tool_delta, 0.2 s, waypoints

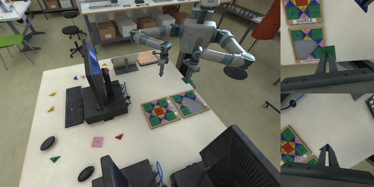R 196 781 918, 0 100 0, 41 0 91, 11. L 424 781 844, 0 100 0, -40 0 92, 11. Base. Camera 959, 0 76 65, 100 0 0

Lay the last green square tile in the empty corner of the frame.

R500500500500500500496 L500500500500500500495 B532509492
